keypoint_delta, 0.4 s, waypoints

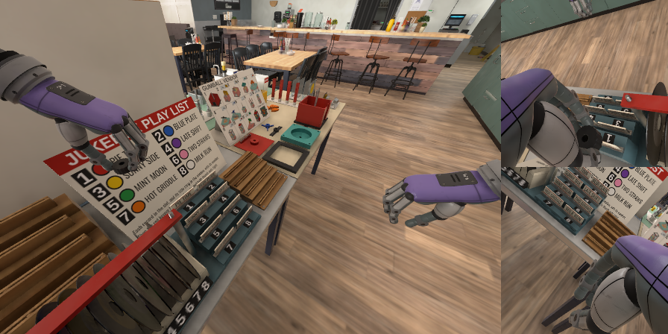R 330 326 191, 0 100 0, -90 0 44, 14, tips 16 32 125, 21 61 126, 4 61 126, -13 62 122. L -239 203 232, -4 100 0, -98 -4 -19, 25, tips 15 -26 124, 22 -66 126, 4 -66 125, -12 -60 121. Base. Head 6 42. Camera 496, 0 67 74, 100 0 0

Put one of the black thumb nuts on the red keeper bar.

R500500500504500498496500502t500500500i500500500 L576528455516502514488500489t501484496i499511497m500505498 B500500500 E500500
